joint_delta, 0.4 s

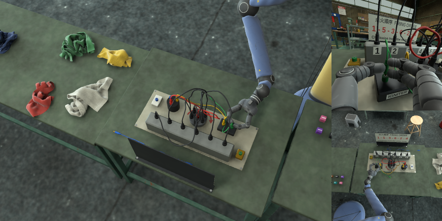R joints 22 53 -75 97 61 -29 135, 793 -432 939, 98 -19 -11, -18 -98 5, 3, tips 0 -15 159, 15 11 160, -15 12 160. Torso joints 934. Base. Camera 1562 -165 2623, -34 -33 -88, -55 83 -9

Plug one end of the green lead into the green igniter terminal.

R499500502501499500499497t500509495i500493496m500492496 B500500500
